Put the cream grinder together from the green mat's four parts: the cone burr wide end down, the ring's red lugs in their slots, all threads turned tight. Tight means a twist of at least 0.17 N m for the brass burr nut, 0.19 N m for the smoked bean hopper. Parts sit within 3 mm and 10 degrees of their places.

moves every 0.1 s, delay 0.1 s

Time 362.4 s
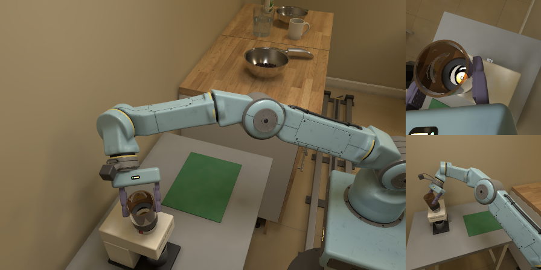C541 R461649351513567426401500483059e535614398

R500506499
R500504502499500500500
R500502505498500500500
R499501506497500500500
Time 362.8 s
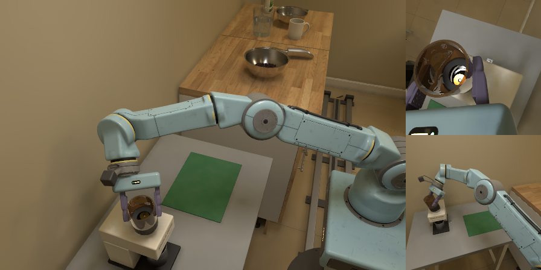C541 R461652351513567427402500483059e535615398

R499501505495500499500
R499502506494500499500
R499501505493500499500
R499501504492500499500
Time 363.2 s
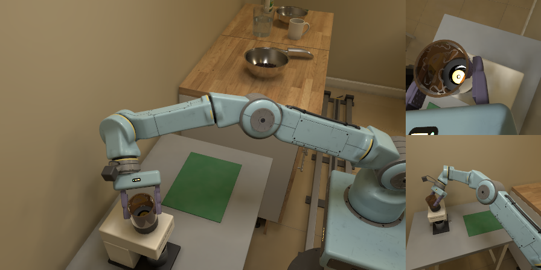C541 R460652353514560422401500483059e534617401

R499501503493499499500
R500501502495499500500
R500501501496500500500
hold
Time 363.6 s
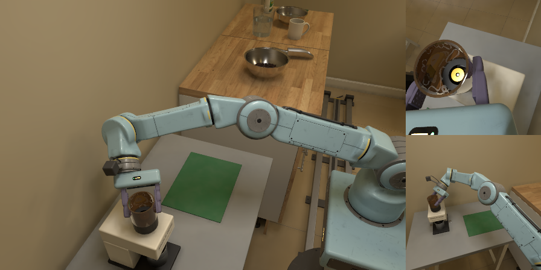C541 R460653354515551415402499482059e534620405

hold
R499500500499500500513
hold
hold
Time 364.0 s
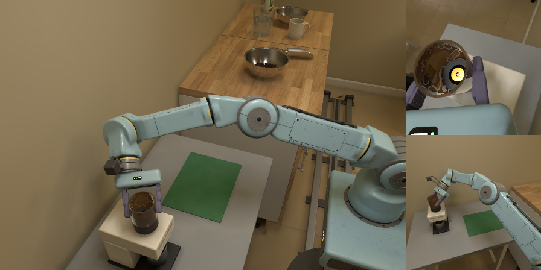C541 R460653354514551415402499483061e534620405

hold
R500501500503500500500
R498502500517500502500
R496503501532500505500
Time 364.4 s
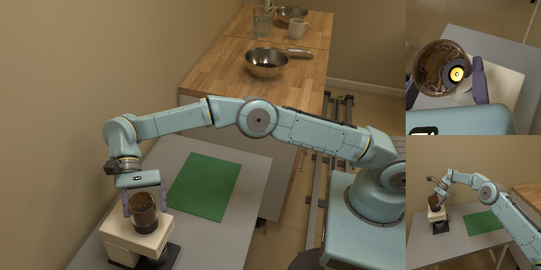C541 R460653354515552416402499483072e534620404

R498502500539498507500
R499502502540494508500
R500502500537488510500
R501502497534482511500
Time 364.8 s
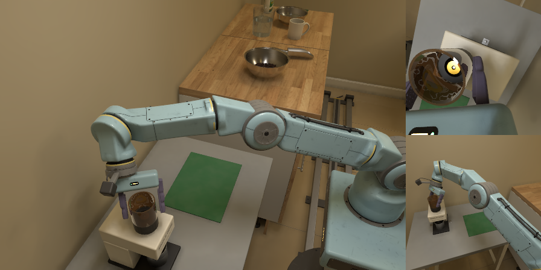C541 R459655355510591459403499476072e534617384

R503501495528475511500
R504500494522468510500
R506500493513463508500
R508500492505461505500
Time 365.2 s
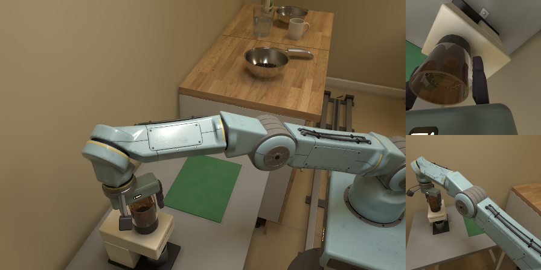C541 R460655353503600495417500444072e537614374

R510500493502460502500
R511499494501460501500
R512499495500460500500
R512499498500460500500e507484511
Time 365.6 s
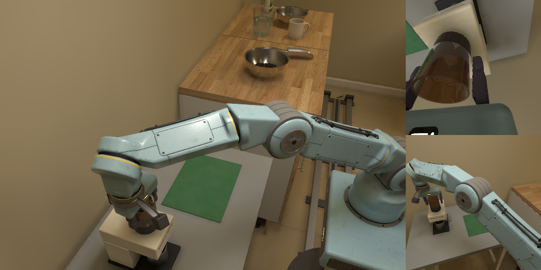C541 R464655350500600500463500407072e542604374

R512500499500460500500e507484513
R512500501500460500500e507485513
R512500503500460500500
R512500505500459500500
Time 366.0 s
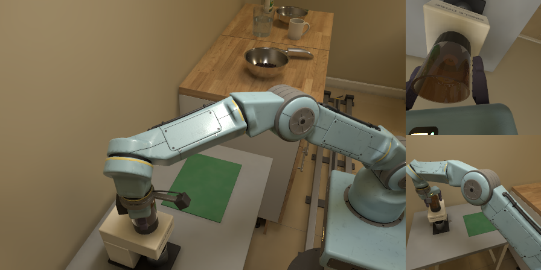C541 R470655350500600500531500405072e546595380

R511499507500459500500
R509500508500460500500
R507500510500460500500
R506500511500459500500
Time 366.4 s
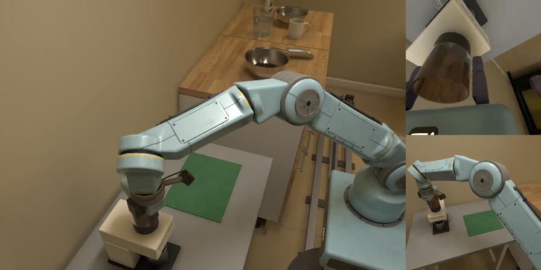C541 R474655352500600500575500434072e548592384

R505500512500460500500
R503500512499460501500
R501499512499459501500
R499500513500460500500
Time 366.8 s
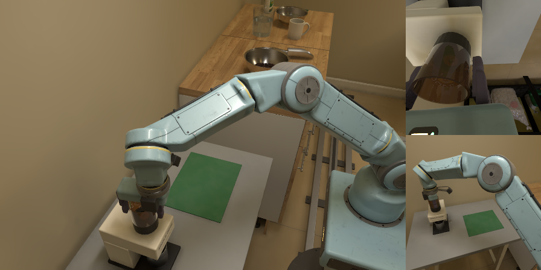C541 R476655357500600500600500490072e549590391

R497501512500460500500
R495501511500460500500
R493502509500460500500
R490505507500459500500
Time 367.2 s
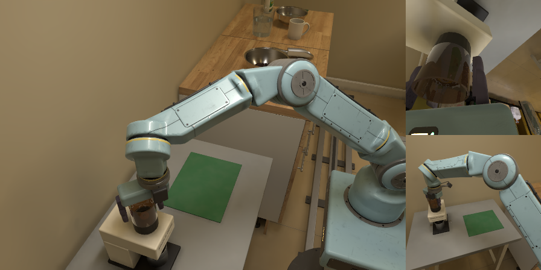C541 R475655362500600500587500549072e548591396

R489505506500459500500
R491503505500463500460
R494502502500477500460
R498501501500492500460
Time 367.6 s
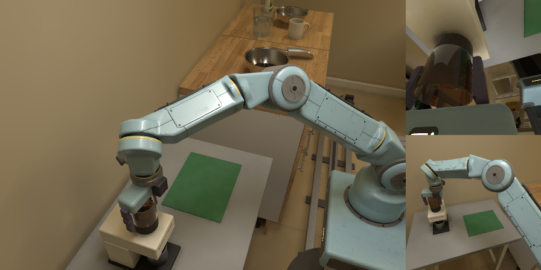C541 R470657365500600500544500590069e545596397

R500500500500499500460
R501500501500500500490
R501500501500500500490
R501500501500500500490
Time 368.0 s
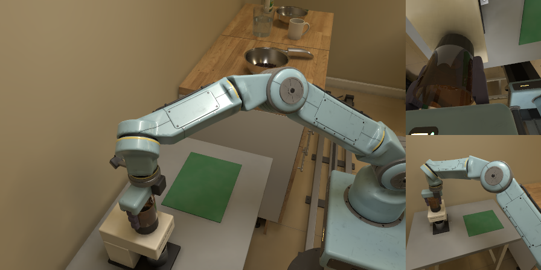C541 R470657365500600500537500593059e544596397

hold
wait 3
R505500498500520500500e506491493
R509500495500540500500e510484487
R510500492500548500500e510485487
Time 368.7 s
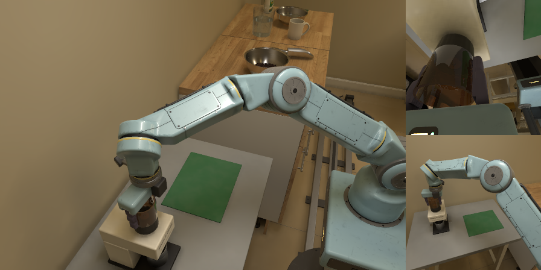C541 R471657364500600500555500584059e545595396

R508500490500549500500
R506500489500549500500
R503500488500550500500
R501500487500551500500
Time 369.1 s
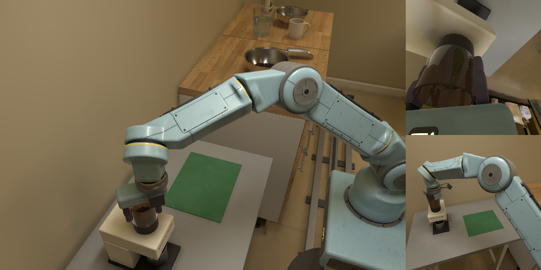C541 R474657360500600500597500526059e548590391

R498500486500553500500
R496501486500554499500
R493501488500553499500
R491501489500553499500
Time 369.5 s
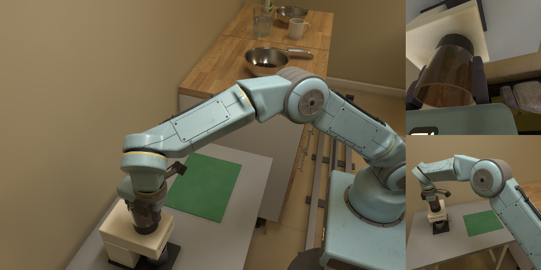C541 R473657354499600500586501448059e549590383

R488501492500554499500
R486501494499556499500
R485501497499556499500
R485501499499556499500
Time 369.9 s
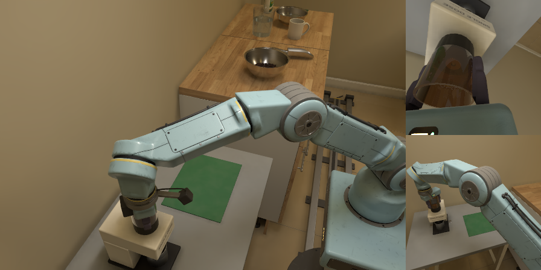C541 R469657351499600501520501402059e547595375

R485501503499555499500
R486501506499556499500
R487501509499556499500
R489501511499556499500
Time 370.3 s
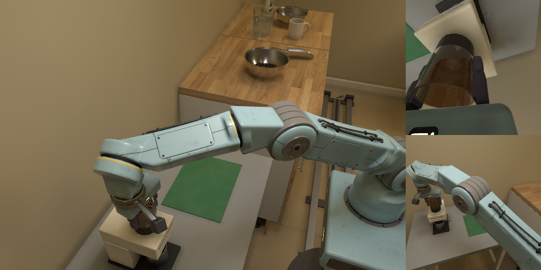C541 R463657352500600501440501420059e543603371

R492501513499556500500
R495501514499554500500
R498501515499552500500
R501501515499551500500
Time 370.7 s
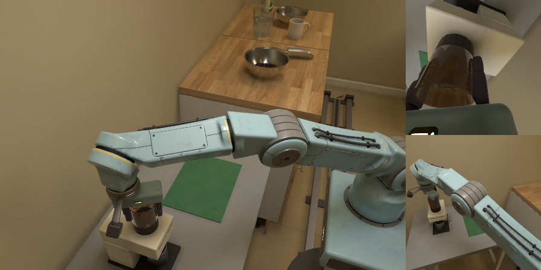C541 R460657357500600501400500490059e540609370

R503501514499551500500
R506501513499551500500
R508501512499551500500
R510501510499551500500
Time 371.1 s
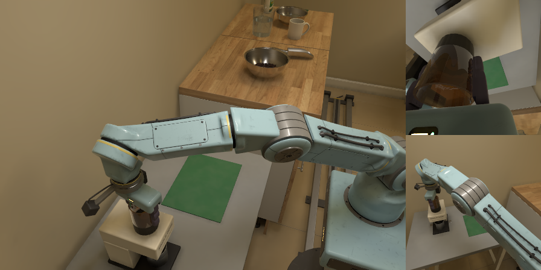C541 R461657363500600501422500563059e542606370

R512501508499551500500
R513501505499551500500e513482492
R513501503499550500500
R511501500499541500500
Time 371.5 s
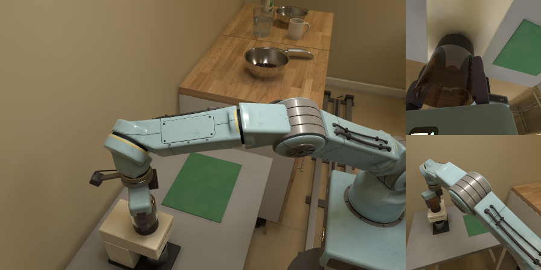C541 R466658366500600501489499599059e547599367

R509501499499533500500
R508501498499529500500
R507501498499525500513e506499487
R504501499499514500500
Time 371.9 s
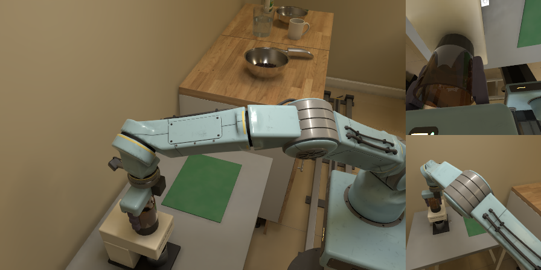C541 R470658365500600500538500592059e550596362

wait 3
R500500499500500500500
hold
hold
R495500504500477500500
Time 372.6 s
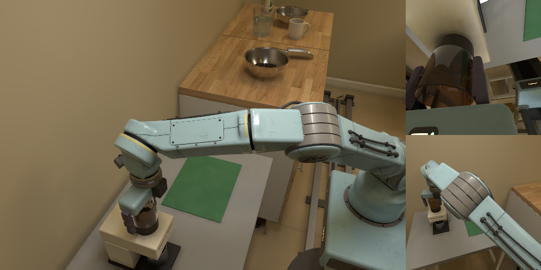C541 R470658365500600500545500589072e551596360

R489500507500455500500
R485500506500447501500
R485500501500447501500
R485500496500447500500
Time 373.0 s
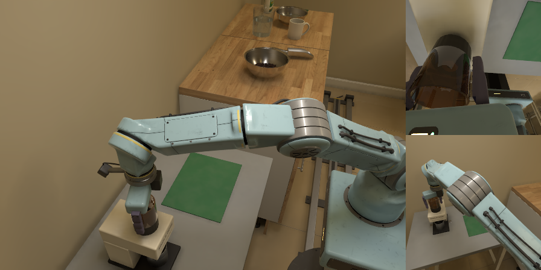C541 R467658367500600500494500600072e548598366

R485500494500448500500
R488500490500449500500
R491500488500449500500
R493501487500449500500
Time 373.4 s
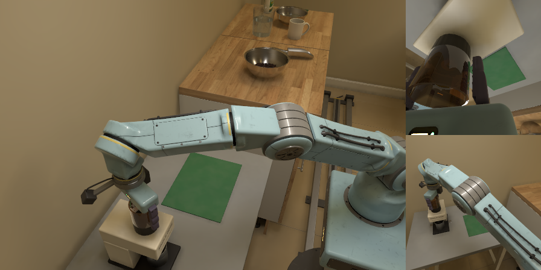C541 R461658364500600500425500566072e542605371

R495500486500449500500
R498500485499448501500
R501501484499447501500
R505500484500444500500
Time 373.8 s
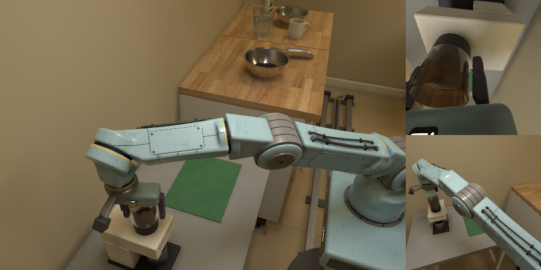C541 R458658357500600500401500485072e539611371

R508500484501443500500
R511500487500444501500
R514499490500445501500
R515499493500444500500
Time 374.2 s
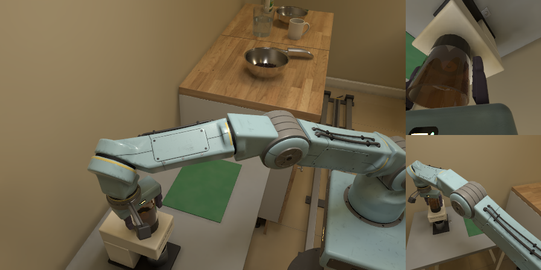C541 R462658351500600500446500416072e543604370

R516500496500444500500
R517500500500444500500
R517499504500444501500
R515500507500444501500
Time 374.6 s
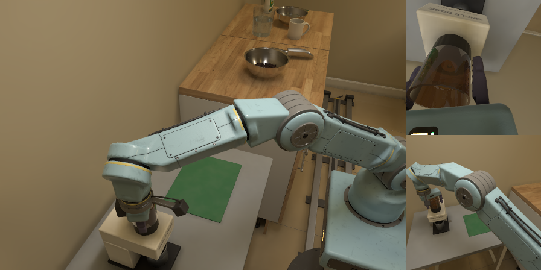C541 R468658350500600500517500401072e546597373

R513499510500444500500
R511499512500444500500
R508500514500445500500
R506500515500447501500
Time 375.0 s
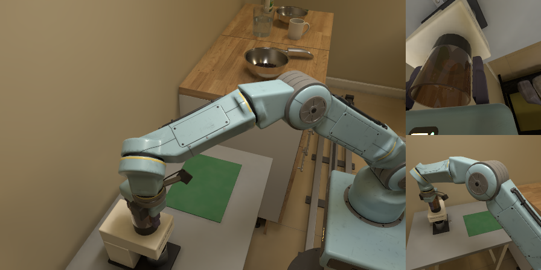C541 R474658354500600500585500448072e550590380

R502500516500448501500
R499500516500448500500
R495500515500449500500
R493500513500451500500
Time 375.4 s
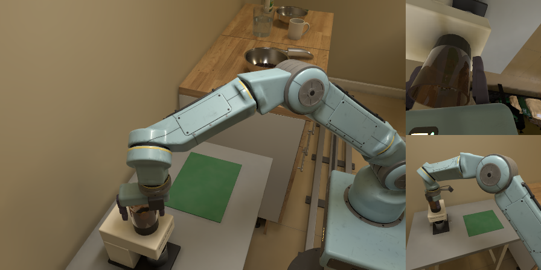C541 R475658360500600500597500524072e550588389

R491500511500452500500
R489501507500453500500e487518518
R489501504500459500460e485522521
R493500503499477500460e491514513
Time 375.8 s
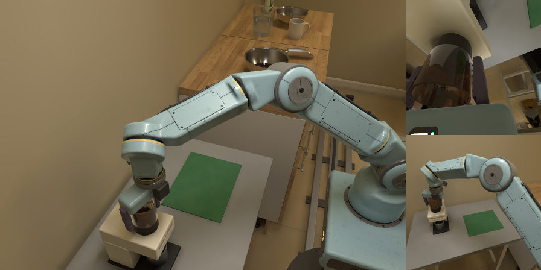C541 R472658364500600500556500583072e546593395

R498499500499493500460
R500500500500499500460
R500500501500500500490
R500500501500501500490
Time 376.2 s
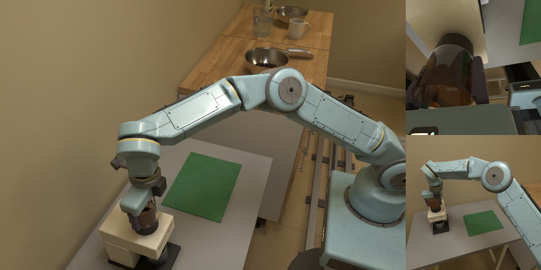C541 R470658365500600500537500593059e544597398

R500500501500501500490
hold
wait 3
R504500498500520500500e507489490
R508500495500539500500e511483483
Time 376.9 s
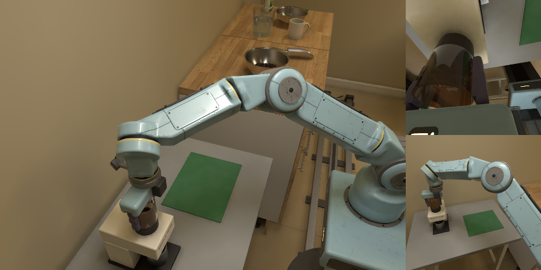C541 R470658365500600500537500593059e544597398

R508500493500547500500
R507500491500548500500
R505500490500549500500
R503500488500550500500
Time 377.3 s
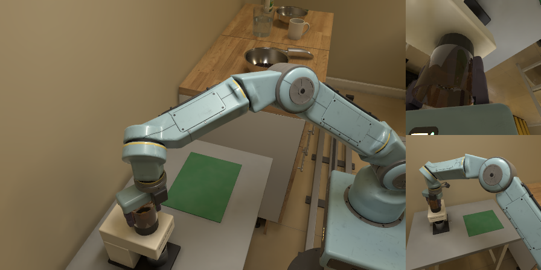C541 R473658362500600500585500552059e548591392

R501500488500550499500
R498500488500552499500
R496500488500553499500
R493500489500553499500
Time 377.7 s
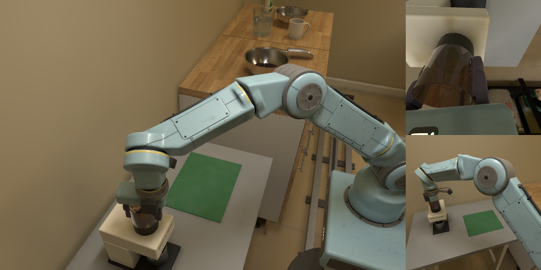C541 R474658356499600500598501479059e549590385

R491500490500555499500
R489500492500557499500
R487500494499557499500
R486500497499558499500
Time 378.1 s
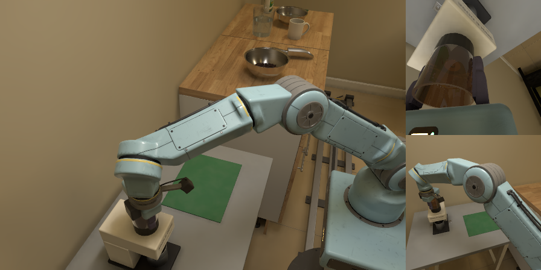C541 R471658352499600501551501414059e548593377

R485500500499558499500
R485500503499559499500
R487500506499558499500
R488500509499558499500
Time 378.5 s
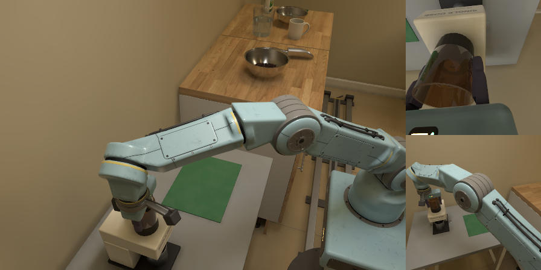C541 R465658351499600501467501406059e544602371

R490500511499558499500
R493500513498557500500
R496500514498556500500
R499500515498556500500
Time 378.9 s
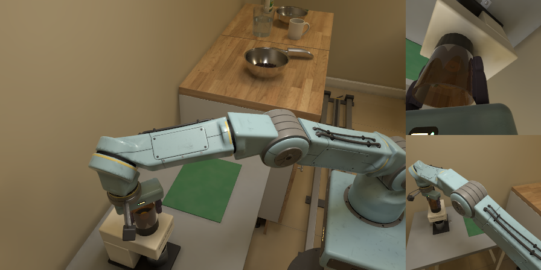C541 R460658355500600502407500464059e541608370

R502500514499553500500
R504500513499552500500
R507500512499553500500
R509500510499552500500
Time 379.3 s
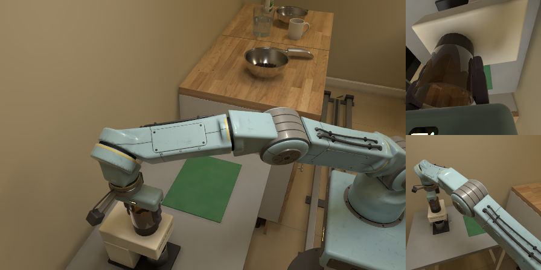C541 R460659361500600501410500544059e541607370

R511500508499553500500
R512501506499552500500
R513501504499552500500e513483491
R513501501499552500500
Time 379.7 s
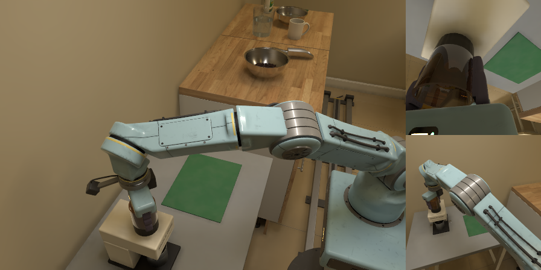C541 R465659365501600501477500597059e547599366

R512501499499548500500
R510501498500539500500e510498479
R506501498500526500500e506503480
Re503503489
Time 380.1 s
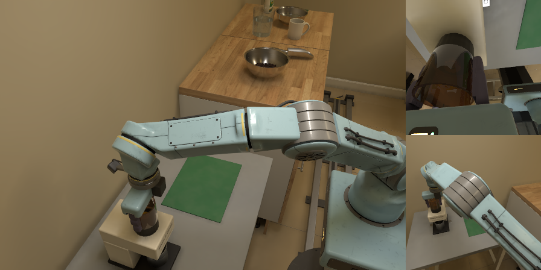C541 R470659365500600500536500593059e550597360

hold
R500500500499505500500
hold
R500500500499504500513
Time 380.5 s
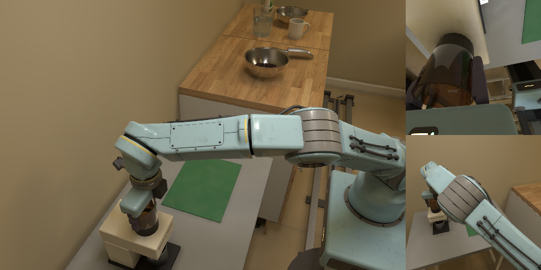C541 R470659365500600501542500591059e551597358

hold
hold
hold
hold
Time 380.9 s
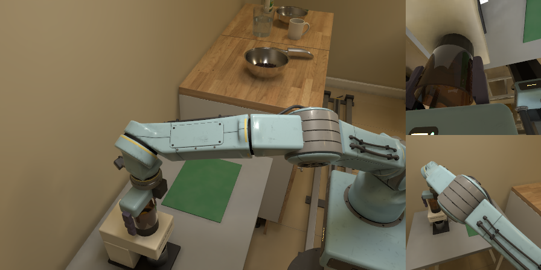C541 R470659365500600500544500590072e551597358

R501493501500501500500
R502482503e503497498
R502469503e503499496
R501461501e502498500
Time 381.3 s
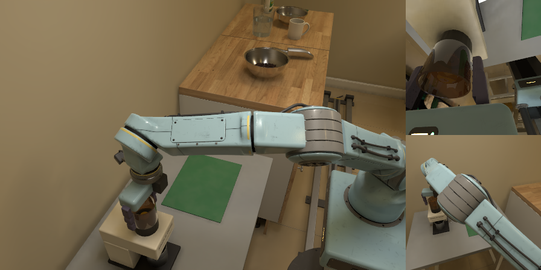C541 R471653366500600500545500589072e552596358

R506458501
R514460503
R525469504
R535483505
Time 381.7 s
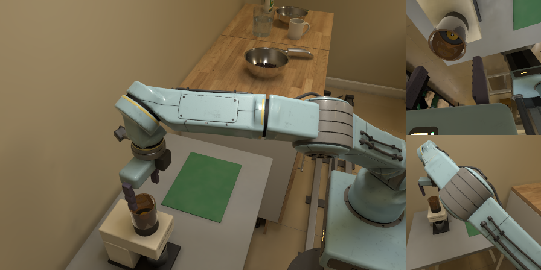C541 R475636367500600500545500589072e555592358

R539492504e535474482
R536495504e531480483
R529496504
R522497504
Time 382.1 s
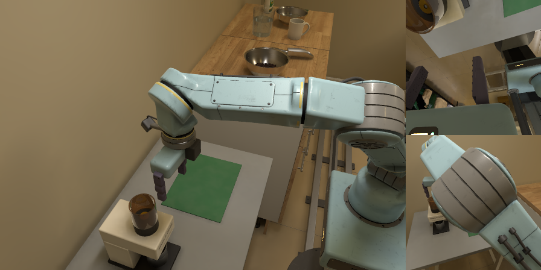C541 R492632369500600500545501589072e572578352

R515498502e512494494
hold
hold
hold
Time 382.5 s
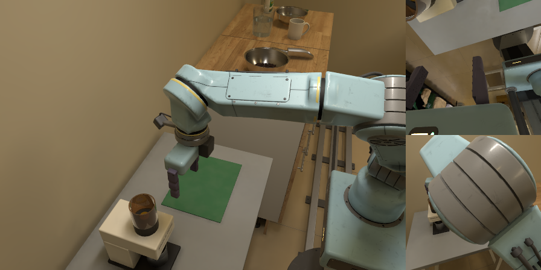C541 R496631369500600500545500589072e575577351

hold
hold
hold
hold
